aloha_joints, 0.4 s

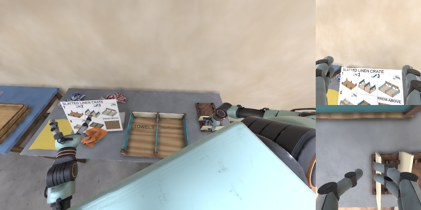R joints -44 70 99 62 -50 37, 245 -520 152, 1 0 -100, 90 -43 1, 20, tips 0 -19 146, 12 19 146, -12 18 146. L joints -25 15 128 1 -15 92, 504 247 437, 99 -11 -4, -11 -98 -17, 126, tips 0 75 145, 12 -74 147, -12 -74 147. Torso joints 931. Base. Head -25 55. Camera 109 -34 903, 52 -24 -82, -42 -91 0
[-0.443, 0.254, 2.242, 0.023, -0.260, 1.610, 1.00, 0.000, 0.075, 0.145, 0.012, -0.074, 0.147, -0.012, -0.074, 0.147, -0.769, 1.222, 1.733, 1.086, -0.864, 0.651, 0.16, 0.000, -0.019, 0.146, 0.012, 0.019, 0.146, -0.012, 0.018, 0.146, 0.931, 0.000, 0.000, 0.000, -0.437, 0.958]

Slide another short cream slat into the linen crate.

[-0.448, 0.254, 2.247, 0.021, -0.259, 1.610, 1.00, 0.000, 0.075, 0.145, 0.012, -0.074, 0.147, -0.012, -0.074, 0.147, -0.778, 1.230, 1.735, 1.089, -0.854, 0.655, 0.16, 0.000, -0.019, 0.146, 0.012, 0.019, 0.146, -0.012, 0.018, 0.146, 0.931, -0.006, 0.000, -0.026, -0.434, 0.958]
